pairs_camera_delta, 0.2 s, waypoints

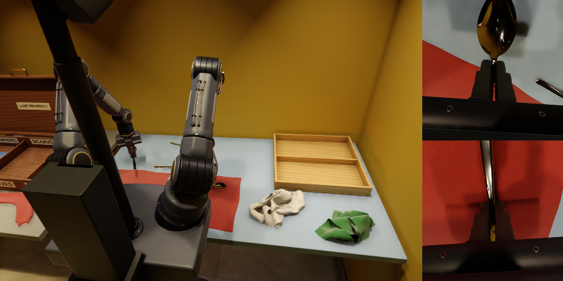R -15 198 1211, 7 83 56, 18 -56 81, 6. L -386 72 1348, 7 82 56, 96 -21 20, 5. Base. Camera 1634, -7 -83 -56

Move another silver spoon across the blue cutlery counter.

R: position x=+0 y=+0 z=+0 rotation rx=+0.0 ry=-0.1 rz=+0.0 grip=-3 | L: position x=+3 y=+5 z=-8 rotation rx=+0.5 ry=+6.6 rz=+4.5 grip=-2
